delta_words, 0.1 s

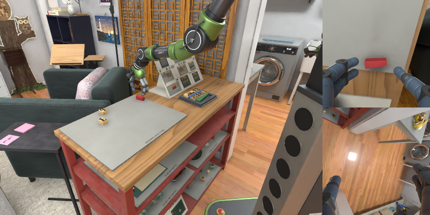R 796 305 1006, 15 78 60, 18 -62 76, 126, tips 0 -75 146, 12 74 147, -12 74 147. L -134 457 1038, 0 100 0, -79 0 61, 64, tips 0 41 145, 12 -40 147, -12 -40 147. Base. Camera 527, 0 48 88, 100 0 0

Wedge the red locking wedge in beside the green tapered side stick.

R right 0 tipaway 0i500500500m500500500 L down 11 open 1t500500500i500500500 B500500500
